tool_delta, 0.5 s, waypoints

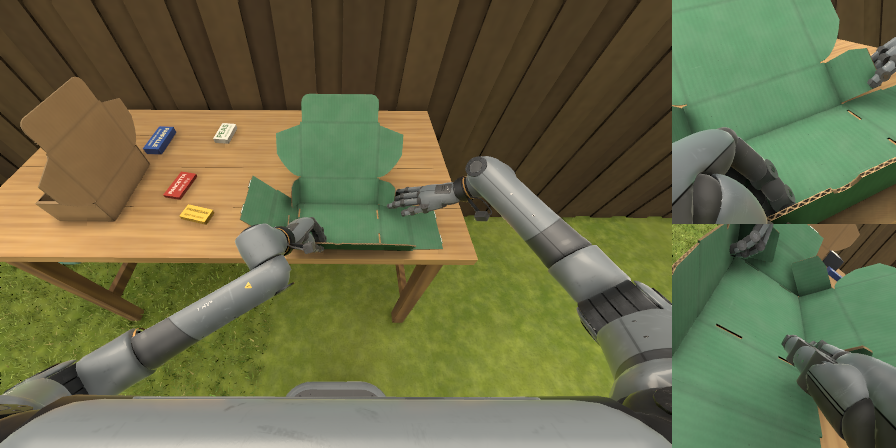R 250 624 475, -8 100 3, -94 -9 34, 26, tips 58 103 74, 34 144 94, 6 147 108, -22 144 97. L -42 605 365, 42 91 -1, -8 2 -100, 0, tips 17 -41 122, 24 -54 123, 6 -58 123, -14 -58 120. Base. Head 0 54. Camera 643, 0 81 59, 100 0 0

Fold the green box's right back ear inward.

R515572529500502486503t500500500i499498503m500510489r500499501 L495501507498500499500t505473487i499512495m500506498r500503499 B500500501 E499500
